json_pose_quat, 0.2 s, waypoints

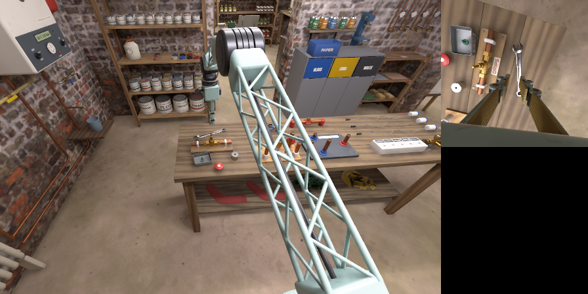R 1051 172 133, -2 0 -100, 99 13 -2, 30. Camera 62 202 815, 73 -7 -68, -9 -100 0
{"arm": {"position": [1.051, 0.172, 0.133], "rotation": [0.009, -0.658, -0.753, 0.006], "gripper": 0.030}}

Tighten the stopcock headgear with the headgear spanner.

{"arm": {"position": [1.069, 0.170, 0.092], "rotation": [0.001, -0.614, -0.789, 0.001]}}
